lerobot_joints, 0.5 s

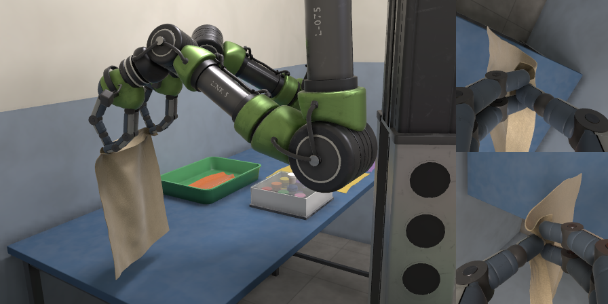R joints -29 -14 135 -32 -66 -149, 459 -105 352, 39 -3 -92, -92 7 -39, 0, tips 0 2 142, 12 14 145, -12 15 146. L joints -27 -12 133 -25 -62 -155, 475 90 354, 40 -3 -92, 92 -2 40, 0, tips 0 -5 140, 12 -11 144, -12 -9 144. Torso joints 795. Base. Camera 66 879 555, 20 -95 -26, -98 -19 -3
{"right_j1.pos": -29.2, "right_j2.pos": -13.9, "right_j3.pos": 134.8, "right_j4.pos": -32.4, "right_j5.pos": -66.2, "right_j6.pos": -149.0, "right_grip.pos": 0, "right_thumb_x.pos": 0.0, "right_thumb_y.pos": 1.7, "right_thumb_z.pos": 142.1, "right_index_x.pos": 11.5, "right_index_y.pos": 14.2, "right_index_z.pos": 144.9, "right_middle_x.pos": -11.5, "right_middle_y.pos": 14.5, "right_middle_z.pos": 145.6, "left_j1.pos": -27.1, "left_j2.pos": -12.1, "left_j3.pos": 133.4, "left_j4.pos": -25.2, "left_j5.pos": -62.5, "left_j6.pos": -154.8, "left_grip.pos": 0, "left_thumb_x.pos": 0.0, "left_thumb_y.pos": -4.9, "left_thumb_z.pos": 139.9, "left_index_x.pos": 11.5, "left_index_y.pos": -10.5, "left_index_z.pos": 144.4, "left_middle_x.pos": -11.5, "left_middle_y.pos": -9.3, "left_middle_z.pos": 144.4, "t1.pos": 795.4, "forward.pos": 0.0, "left.pos": 0.0, "turn_left.pos": 0.0}

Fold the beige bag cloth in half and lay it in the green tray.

{"right_j1.pos": -24.1, "right_j2.pos": -4.9, "right_j3.pos": 132.5, "right_j4.pos": -24.1, "right_j5.pos": -66.3, "right_j6.pos": -159.2, "right_grip.pos": 0, "right_thumb_x.pos": 0.0, "right_thumb_y.pos": 17.9, "right_thumb_z.pos": 132.1, "right_index_x.pos": 11.5, "right_index_y.pos": 0.7, "right_index_z.pos": 139.3, "right_middle_x.pos": -11.5, "right_middle_y.pos": -1.4, "right_middle_z.pos": 139.2, "left_j1.pos": -23.9, "left_j2.pos": -4.7, "left_j3.pos": 132.4, "left_j4.pos": -23.4, "left_j5.pos": -66.1, "left_j6.pos": -159.6, "left_grip.pos": 0, "left_thumb_x.pos": 0.0, "left_thumb_y.pos": -16.8, "left_thumb_z.pos": 132.6, "left_index_x.pos": 11.5, "left_index_y.pos": 2.4, "left_index_z.pos": 138.4, "left_middle_x.pos": -11.5, "left_middle_y.pos": 3.7, "left_middle_z.pos": 138.3, "t1.pos": 795.4, "forward.pos": 0.0, "left.pos": -0.2, "turn_left.pos": 0.0}
